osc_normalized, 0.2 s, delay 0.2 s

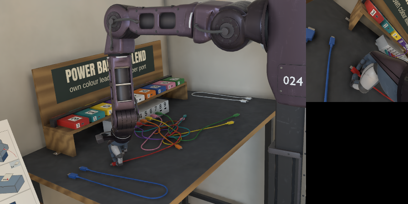R 81 -566 840, 3 5 -100, -49 -87 -5, 6, tips 15 26 91, 15 52 92, 5 37 63, -8 34 56, -18 33 50. Base. Camera 756 123 1322, -76 -59 -29, -59 80 -9

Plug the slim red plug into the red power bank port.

[0.000, 0.000, 0.000, -0.008, 0.005, 0.001, 0.87, 0.000, 0.000, 0.000, 0.000, 0.000, 0.000, 0.000, 0.000, 0.000, 0.000, 0.000, 0.000, 0.000, 0.000, 0.000, 0.000, 0.000, 0.000]
